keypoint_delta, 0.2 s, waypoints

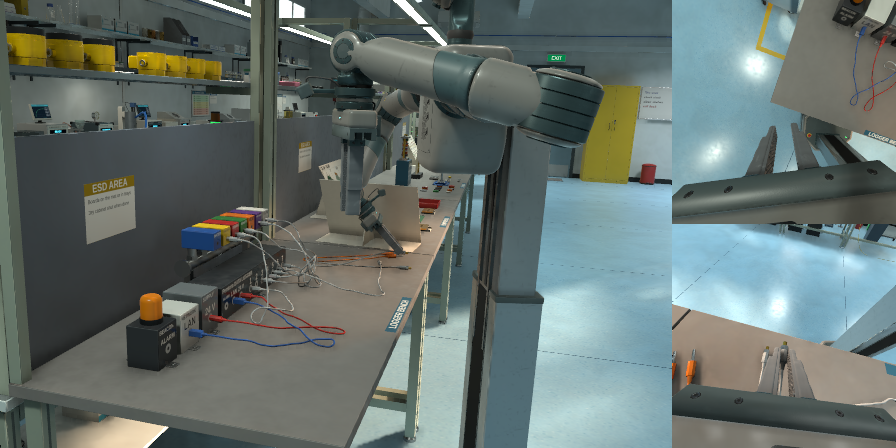R 241 521 2072, 67 73 -8, -13 0 -99, 13. L 31 185 1037, 0 100 0, -22 0 97, 27. Base. Camera 1405, 1 21 98, 100 -4 0

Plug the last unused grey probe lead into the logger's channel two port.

R498497500500499486503499512 L499500500501500500501500500 B500500500
